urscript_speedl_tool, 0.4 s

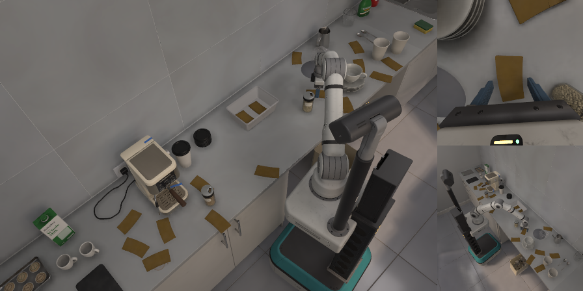R 401 1506 1474, -1 100 0, -21 0 -98, 74. Base. Camera 1534, -8 80 60, 99 11 0

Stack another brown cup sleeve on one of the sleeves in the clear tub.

speedl(in_tool([0.000, -0.001, 0.036, 0.00, 0.01, 0.00]), a=5)
rq_move(175)
set_base([0.000, 0.000, 0.000])
